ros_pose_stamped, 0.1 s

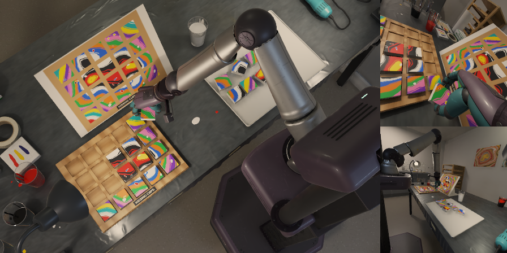R 482 318 72, 0 -1 -100, 52 86 -1, 45, tips 15 16 125, 24 76 126, 7 76 125, -10 42 56, -22 42 51. Base. Camera -64 463 1448, 29 -17 -94, -51 -86 0
pose: {position: {x: 0.4823, y: 0.3180, z: 0.0716}, orientation: {x: -0.268, y: -0.963, z: 0.005, w: 0.001}}
gripper: {position: 0.0452}
thumb: {thumb_x: 0.0149, thumb_y: 0.0157, thumb_z: 0.1246}
index: {index_x: 0.0240, index_y: 0.0760, index_z: 0.1255}
middle: {middle_x: 0.0067, middle_y: 0.0758, middle_z: 0.1253}
ring: {ring_x: -0.0104, ring_y: 0.0424, ring_z: 0.0557}
little: {little_x: -0.0221, little_y: 0.0422, little_z: 0.0507}
base: {forward: 0.0000, left: 0.0000, turn_left: 0.000}

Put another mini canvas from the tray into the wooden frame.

pose: {position: {x: 0.4807, y: 0.3820, z: 0.0686}, orientation: {x: -0.136, y: -0.991, z: 0.002, w: 0.000}}
gripper: {position: 0.0303}
thumb: {thumb_x: 0.0159, thumb_y: 0.0314, thumb_z: 0.1225}
index: {index_x: 0.0235, index_y: 0.0684, index_z: 0.1245}
middle: {middle_x: 0.0061, middle_y: 0.0682, middle_z: 0.1241}
ring: {ring_x: -0.0106, ring_y: 0.0426, ring_z: 0.0555}
little: {little_x: -0.0217, little_y: 0.0422, little_z: 0.0506}
